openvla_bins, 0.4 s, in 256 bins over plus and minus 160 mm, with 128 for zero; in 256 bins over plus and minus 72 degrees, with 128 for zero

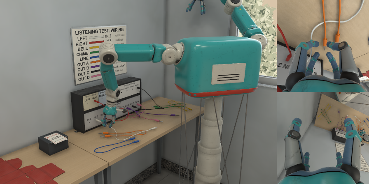R 403 -567 1869, -12 91 39, -91 5 -40, 126, tips 0 -73 123, 72 0 123, 0 72 123, -72 0 123. L -187 200 1638, -17 94 29, 67 33 -66, 32, tips 0 22 123, 23 0 124, 0 -23 123, -23 0 123. Base. Camera 1485, -1 -96 -29

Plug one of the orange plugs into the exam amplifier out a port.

128 128 128 128 128 128 255 128 128 128 128 128 128 128 128 128 128 128 128 126 136 130 128 128 127 64 128 128 128 128 128 128 128 128 128 128 128 128 128 128 128
